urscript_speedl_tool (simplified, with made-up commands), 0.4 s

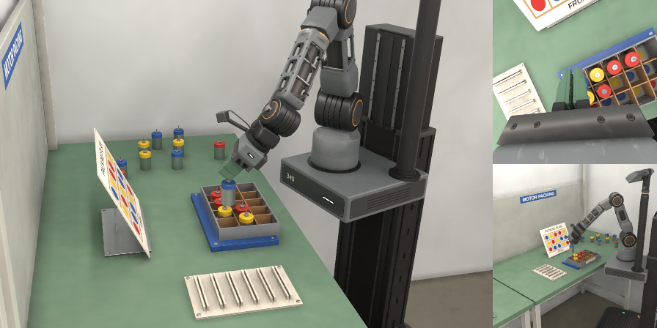R -28 586 1307, -65 76 3, 3 -1 100, 2. Base. Camera 770, 1 40 92, 100 -3 0

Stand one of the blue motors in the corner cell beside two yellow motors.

speedl(in_tool([-0.070, -0.004, 0.072, -0.08, -0.01, 0.10]), a=5)
rq_move(254)
set_base([0.000, 0.000, 0.000])
